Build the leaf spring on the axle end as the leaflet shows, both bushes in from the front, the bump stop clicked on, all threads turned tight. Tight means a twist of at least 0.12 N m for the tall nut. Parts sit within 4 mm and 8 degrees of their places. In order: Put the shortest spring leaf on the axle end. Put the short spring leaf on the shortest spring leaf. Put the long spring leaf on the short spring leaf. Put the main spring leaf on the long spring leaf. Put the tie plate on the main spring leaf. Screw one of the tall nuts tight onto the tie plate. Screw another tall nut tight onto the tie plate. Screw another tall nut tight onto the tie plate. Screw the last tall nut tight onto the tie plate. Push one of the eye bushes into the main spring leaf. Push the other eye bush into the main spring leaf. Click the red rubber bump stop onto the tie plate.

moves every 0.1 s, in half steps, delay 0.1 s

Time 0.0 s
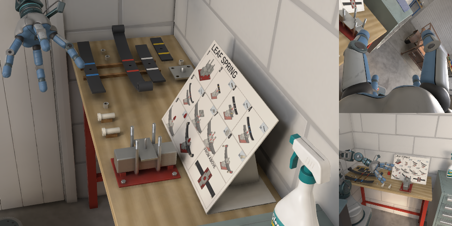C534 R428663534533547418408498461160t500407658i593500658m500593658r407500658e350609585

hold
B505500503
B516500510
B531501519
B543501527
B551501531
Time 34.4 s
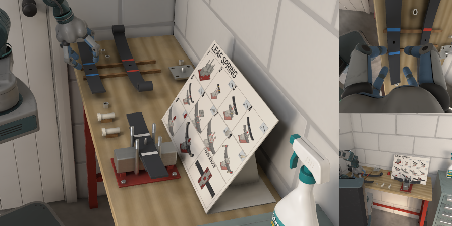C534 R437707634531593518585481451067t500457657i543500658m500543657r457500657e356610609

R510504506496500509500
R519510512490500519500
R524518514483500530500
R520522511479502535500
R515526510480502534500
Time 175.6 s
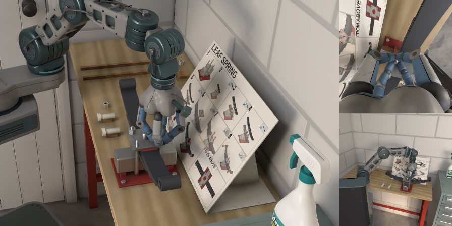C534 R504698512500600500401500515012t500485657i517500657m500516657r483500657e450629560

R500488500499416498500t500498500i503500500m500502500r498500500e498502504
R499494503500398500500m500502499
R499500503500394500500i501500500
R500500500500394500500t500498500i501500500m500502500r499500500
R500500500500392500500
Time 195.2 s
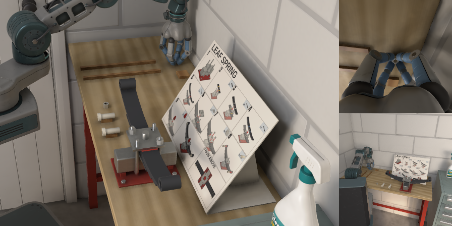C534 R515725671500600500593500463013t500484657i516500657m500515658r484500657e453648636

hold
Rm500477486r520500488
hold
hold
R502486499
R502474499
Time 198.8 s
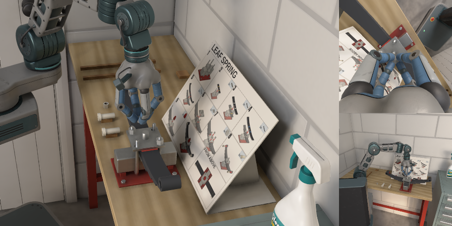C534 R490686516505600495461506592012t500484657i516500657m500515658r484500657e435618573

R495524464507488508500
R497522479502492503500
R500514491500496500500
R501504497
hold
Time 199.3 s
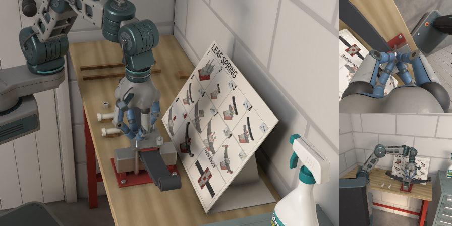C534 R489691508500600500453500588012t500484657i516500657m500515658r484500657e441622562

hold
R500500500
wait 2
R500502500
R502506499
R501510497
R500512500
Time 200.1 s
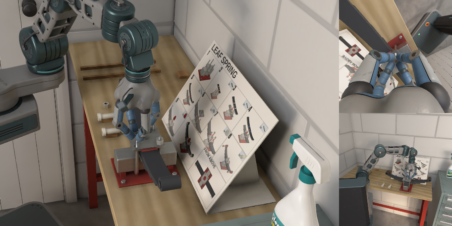C534 R489692508500600500453500588012t500484657i516500657m500515658r484500657e441622562

R500512500
R500510500
R499512498
R499512498i479499487m501477486r519499489
R499510498
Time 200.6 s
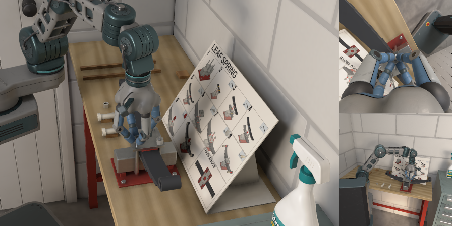C534 R489695508500600500453500588012t500484657i516500657m500515658r484500657e442623561

R499510498
R499510498
hold
hold
R499500498500546500500
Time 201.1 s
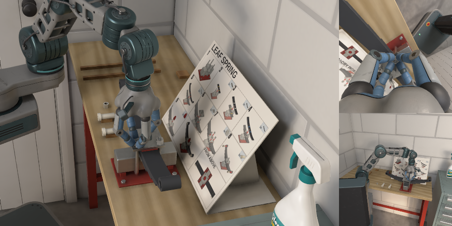C534 R489697508500600500453500588012t500484657i515500657m500515658r484500657e442623561

R499500498500592500500
R501500497500612500500
R501500497498614501500
R501500497498614501500
R501500497500614500500e500506500
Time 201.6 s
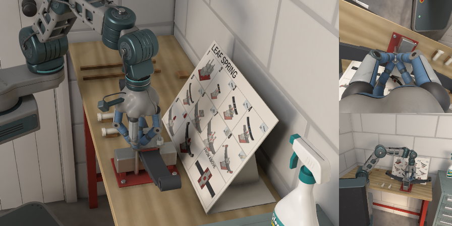C534 R489697508500600500523500597012t500484657i516500657m500515658r484500657e442623561

R501500497500614500500
R501500497500614500500
R501500497500614500500
R501500497500614500500
R501500497498614501500e502508503
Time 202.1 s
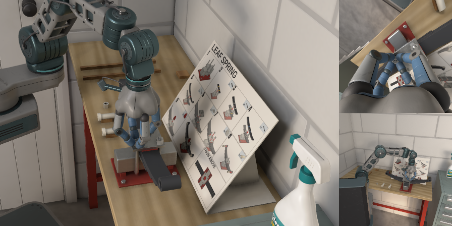C534 R490697508500600500595500530012t500484657i516500657m500515658r484500657e442624561

R499500498498614501500
R498500497500614500500
R500500496500614500500
R499500498500614500500
R499500498500614500500
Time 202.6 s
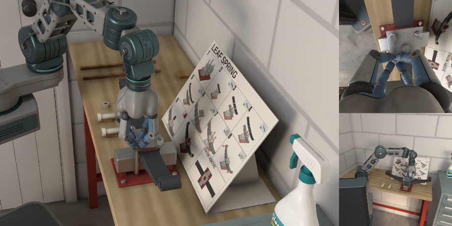C534 R490697508500600500581500442012t500484657i516500657m500515657r484500656e442625562

R499500498500614500500
R499500498500614500500
R499500498500614500500
R499500498500614500500e497504502
R499500498500614500500
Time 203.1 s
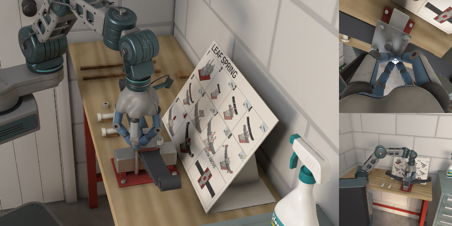C534 R489697508500600500482500402012t500484657i516500657m500515657r484500657e442625561

R499500498500614500500
R499500498500614500500t500514493i479499488m501476485r519499489
R499500498498614501500
R499500498498614501500e500508504
R499500498500606500500
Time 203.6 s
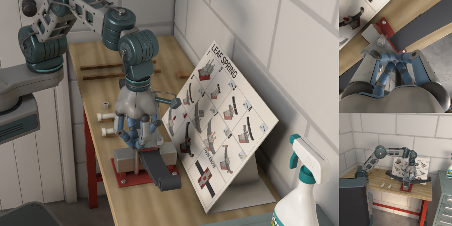C534 R489697508500600500406500465012t500484657i515500657m500515657r484500657e442625561

R499500498499568498500i480499488m501477485r520499489
hold
Ri480499488m501476485r520499489
R499500498500500500500i480499488m501476486r520499489
Ri480499488m501477486r520499489
Ri480499488m501477486r520499489
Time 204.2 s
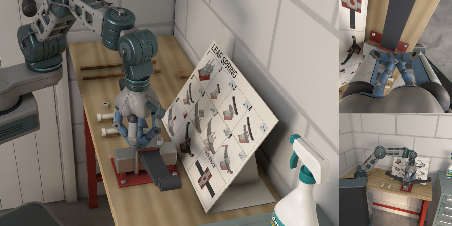C534 R489697508500600500401500515012t500484657i515500656m500515657r484500657e442626562

R499498498t500507497i489499495m500488494r510499495
R499492498t500499500i499500500m500499500r500500499
R501488497500474500500t500498500i502500500m500502500r498500500
R501488497500430500500t500497500i503500500m500503500r497500500
R500492500500400500500i502500499m500502499
R501498502500388500500t500499500
R501498502500386500500i501500500m500502500
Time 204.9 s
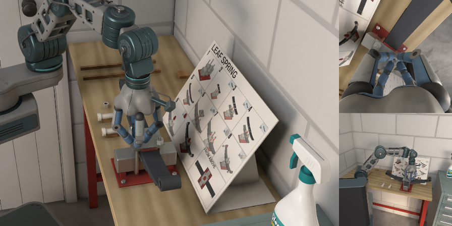C534 R489695508500600500404500473018t500481657i518500657m500518658r481500657e442625561

R500498500500386500500t500499500i501500501m500502500
R500500500500386500500i502500501
R501500502500386500500e499504503
R500500500500388500500
R500500500500388500500
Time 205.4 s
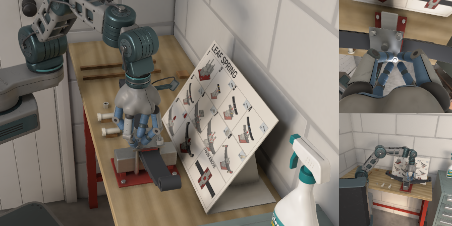C534 R489695508500600500465500406021t500480657i520500657m500520657r480500657e442624562

R500500500500386500500
R500500500500386500500
R500500500500388500500
R500500500500388500500
R500500500500386500500
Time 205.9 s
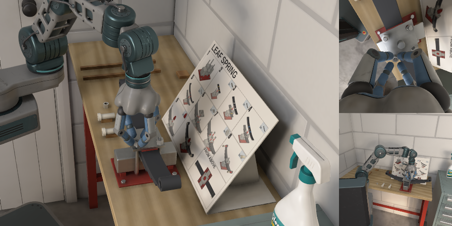C534 R489695508500600500562500422021t500480657i520500657m500520657r480500657e442624562

R500500500500386500500e502506499
R500500500500386500500
R498500501498388501500
R500500500498388501500
R500500500500386500500
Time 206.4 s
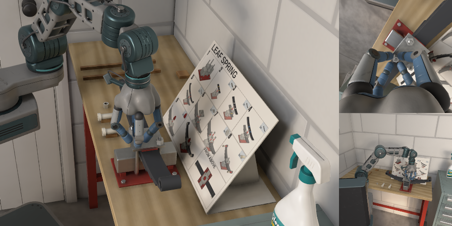C534 R489695508500600500599500514021t500480657i520500657m500520657r480500657e442624562

R500500500500386500500
R500500500500388500500
R501500502500388500500
R500500500500386500500
R497500499500386500500
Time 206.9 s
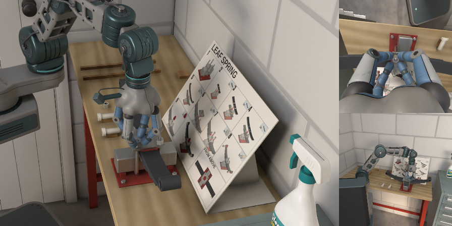C534 R489695508500600500539500592021t500480657i520500657m500520657r480500657e442623561

R498504501500386500500e499506503
R500508500500412500500
R500508500500456500500
R500506500t500505500i495500500m500495500r504500500
R500504500
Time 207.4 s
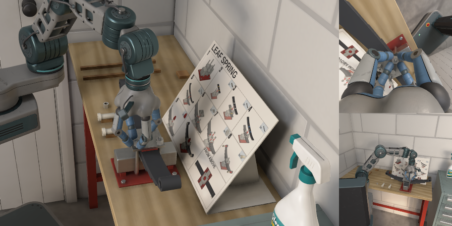C534 R489697508500600500451500587021t500480657i520500657m500520657r480500657e442624561

Rt500505500i495500500r499500500
Rt500503500i499500500m500501500
Rt500505497i492500496m500491496r509500496
Rt500509495i485500492m500484492r517500493
R500500500500524500500t500510494i484500491m500482490r517500492
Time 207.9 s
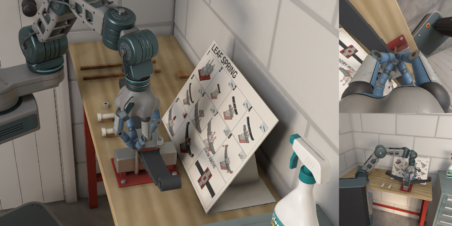C534 R489697508500600500450500587013t500485657i516500657m500517658r482500657e442624561

R500498500500568500500t500509495m500484491
R500498500500600500500t500509495i484500491m500483490r516500492
R500498500498612501500t500511494i482500490m500481489r518500490
R500498500498614501500t500512493i480500488m500478487r520500489
R502498499500614500500i479500487r521500488
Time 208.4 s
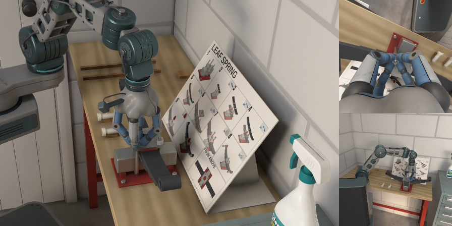C534 R489697508500600500511500599012t500485656i515500657m500516657r483500657e442623561

R502498499500614500500t500512493
R502498499500614500500m500477487e502508499
R502498499498612501500
R502498499498612501500
R502498496500614500500
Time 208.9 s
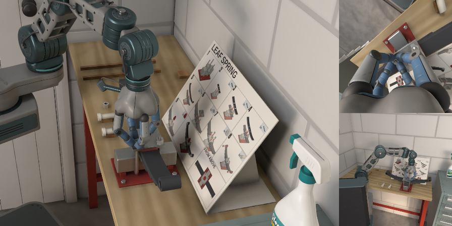C534 R489697508500600500595500532011t500485656i515500657m500516657r483500657e442624562

R501498497499614498500
R501498497499614498500
R500498496500614500500
R500498496500614500500
R500498496500614500500e502510496
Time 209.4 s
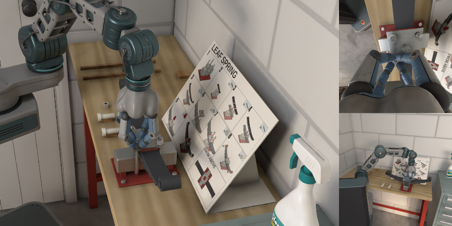C534 R489697508500600500576500435011t500485656i515500657m500516657r483500657e442624562

R500498496500614500500
R500498496500614500500i479501488m501478487r521501489
R498498497500614500500
R498498497500614500500i479501488m501478487r521501489
R498498497500614500500t500512494i479501488m501478487r521501488
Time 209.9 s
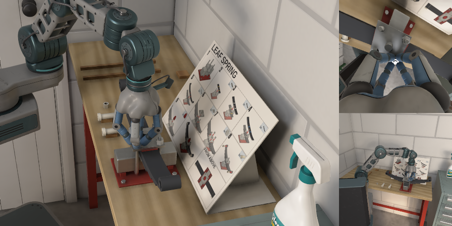C534 R490697508500600500482500402011t500485656i515500657m500516657r483500657e442625562

R498498497500614500500i479501488m501478487r521501488
R496498498500614500500i479501488m502478487r521501488
R496498498500614500500i479501488m502478487r521501488e495508503
R496498498500614500500i479501488m502478487r521501488
R497498499498614501500i479501488m502478487r521501488
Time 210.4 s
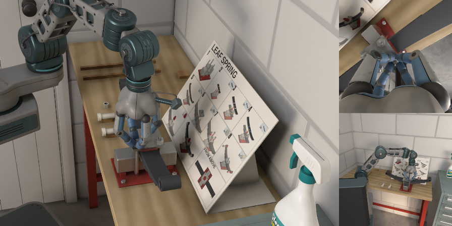C534 R490698508500600501406500465011t500485656i515500657m500516657r483500657e442625561

R497498499500588500500i479501488m502478487r521501488
R498498501500544500500i479501488m502478487r521501488
Ri479501488m502478487r521501488
Ri479501488m502478487r521501488
Rt500508496i486501492m502484491r515501492
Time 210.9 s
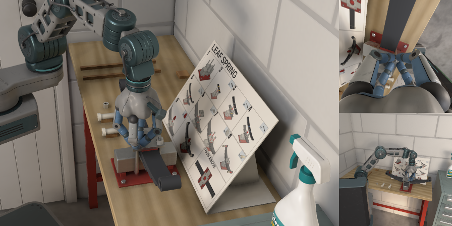C534 R490698508500600500401500515011t500485656i515500657m500516657r483500657e442626561

Rt500506497i489501494m502488493r511501494
R498494501t500502499i496500498m501496498r504500498
R498490501500494500500t500499500i501500500m500501500r499500500
R498488501499456498500t500497500i503500500m500503500r497500500
R500488500499412498500
R499496498500390500500r499500500
R502500499500386500500t500499500i501500500
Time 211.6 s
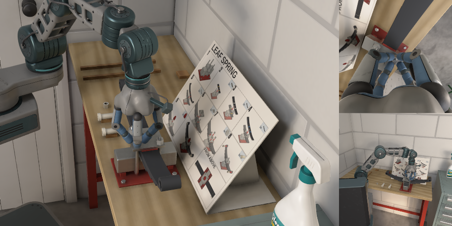C534 R489696508500600500400500493016t500483657i518500657m500518657r481500657e442625562

R500500500500386500500t500498500i501500500m500501500
R500500500500388500500i501500500m500501500
R500500500500388500500
R499500498500388500500i501500500e500504500
R500500500500386500500
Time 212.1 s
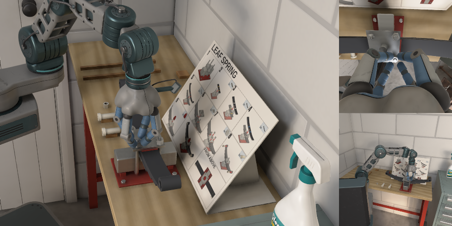C534 R490696508500600500455500411021t500480657i519500657m500520657r480500657e442624561

R500500500500386500500
R500500500500386500500
R500500500500388500500r499500500
R500500500500388500500
R501500502500386500500
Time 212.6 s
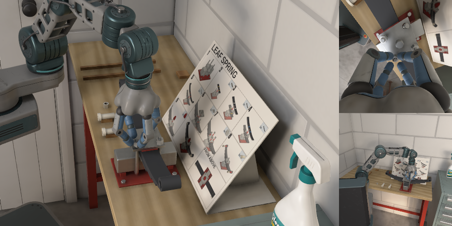C534 R489696508500600500562500422021t500480657i520500657m500520657r480500657e442624561

R501500502500386500500
R498498501498388501500e504506502
R497500499498388501500
R499500503500386500500
R500500500500386500500
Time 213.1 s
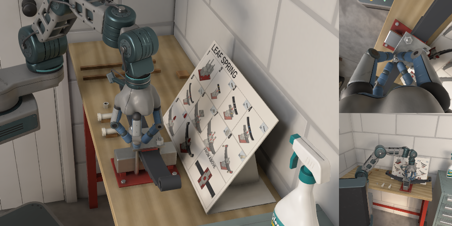C534 R489696508500600500599500513021t500480657i520500657m500520657r479500657e442624562

R501500497500388500500
R500500500500388500500
R501500502500386500500
R500500500500386500500
R500500500500386500500e502504499
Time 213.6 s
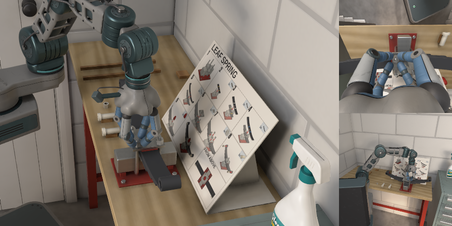C534 R489696508500600500539500592021t500480657i520500657m500520657r479500657e442623561

R500502500500386500500
R498506501500394500500
R499508498499434498500
R500508500500476500500t500503500i496500500m500496500r504500500
R500504500500496500500
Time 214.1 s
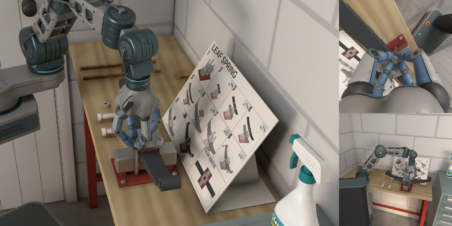C534 R489697508500600500452500588021t500480657i520500657m500520657r479500657e442623561

R500502500t500503500i496500500m500496500r505500500
Rt500504501i501500500m500501500r499500500
Ri501500500r499500500
Rt500504500
Rt500504497i491500497m500490496r510500496
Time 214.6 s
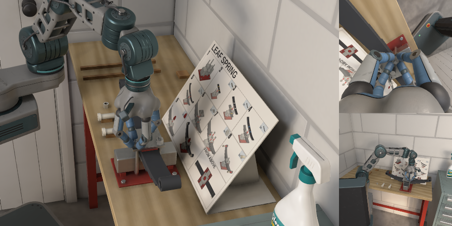C534 R489697508500600500450500587015t500484658i518500657m500519657r480500658e442623561

Rt500509494i483500492m500482492r519500491
R498500501500508500500t500511493i481500490m500479490r521500489
R500498500500546500500t500509495i486500493m500485492r516500492
R500498500500588500500m500485492
R500498500500608500500i485500492m500484491r517500491
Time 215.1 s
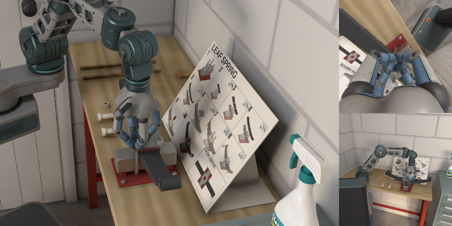C534 R489698508500600500471500596012t500486656i516500657m500516657r482500657e442623561

R500498500498612501500t500510495i483500491m500481490r519500490
R500498500498614501500t500512493i481500489m500479488r521500488e504506502
R502498499500614500500i480500488m500478487r522500487
R502498499500614500500r522500488
R502498499500614500500
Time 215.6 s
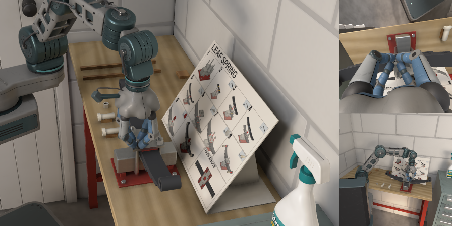C534 R489698508500600500559500581011t500486656i516500657m500516657r483500657e442624561

R502498499500614500500
R502498499498612501500
R502498496498612501500e502510503
R502498496499614498500
R502498496499614498500
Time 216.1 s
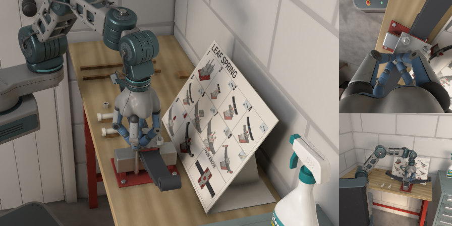C534 R489698508499600500598501481011t500486656i516500657m500516657r483500657e442624562

R502498495500614500500
R500498496500614500500
R500498496500614500500
R500498496500614500500
R500498496500614500500i479499488m500479488r522499488
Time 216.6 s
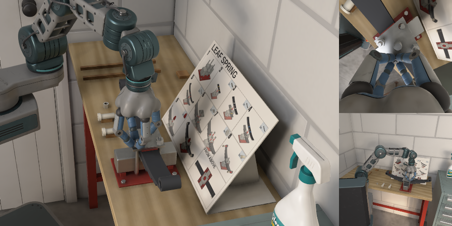C534 R490698508500600500533500406011t500486656i515500657m500516657r483500657e442625562

R498498497500614500500e499506498
R498498497500614500500
R498498497498614501500i479499488r522499488
R498498497498614501500i479499488r522499488
R496498498500614500500i479499488r522499488
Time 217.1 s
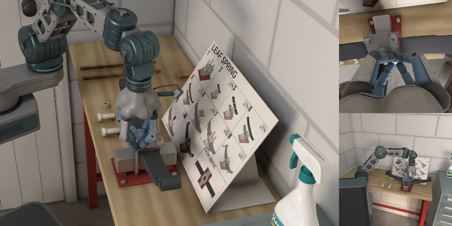C534 R490698508499600500436500423011t500486656i515500657m500516657r483500657e442625561

R496498498499614498500i479498488r522498488
R496498498500614500500i479498488r522498488
R497498499500606500500i480498488r522498488
R497498499500568500500i479498488r522498488e500506500
Ri479498488r522498488
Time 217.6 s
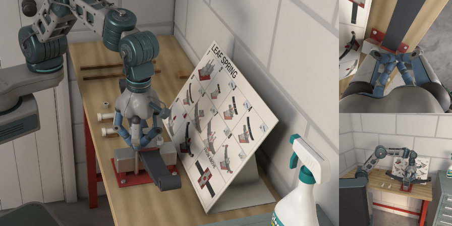C534 R490698508500600500401500510011t500486656i515500657m500516657r483500657e442625561

Ri480498488r522498488
Rt500510494i482498489m500481489r520498489
Rt500512494i480498488m500479488r522498488
R498496501t500506497i489499494m500489494r512499494
R498492501t500501500i500500501m500500501r501500500
R498488501500474500500t500498500i502500500m500502500r498500500
R497486499500430500500t500498500i502500500m500502500r497500500
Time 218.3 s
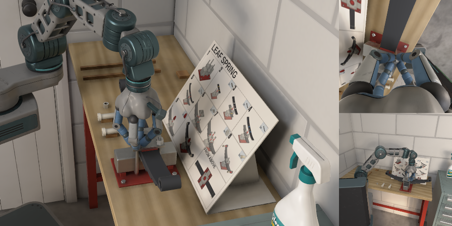C534 R490697508500600500401500513014t500485657i517500657m500518658r482500658e442626561

R497490499500398500500
R500498500500388500500r499500500
R503500501500388500500t500499500
R501500502500388500500
R500500500500386500500t500498500i501500500m500501500e502502499
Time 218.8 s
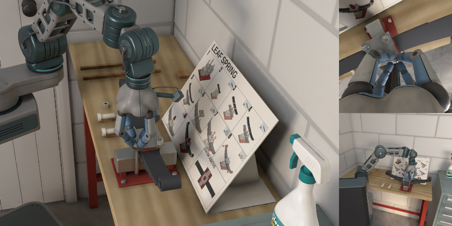C534 R489696508500600500423500437017t500483657i518500657m500519657r480500658e442624562

R499500498500386500500i502500500
R500500500500386500500t500498501m500501500
R500500500500386500500m500501500
R500500500500388500500e500502500
R500500500500388500500t500499500
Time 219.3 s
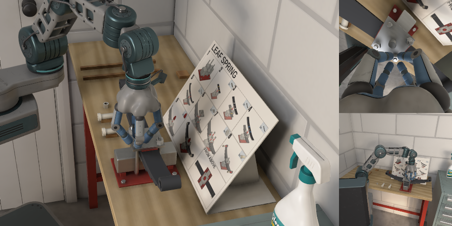C534 R489696508500600500526500403021t500480657i520500657m500520657r480500658e442624562

R500500500501386502500
R500500500501386502500
R500500500500388500500
R499500503500386500500e501504502
R498498501500386500500
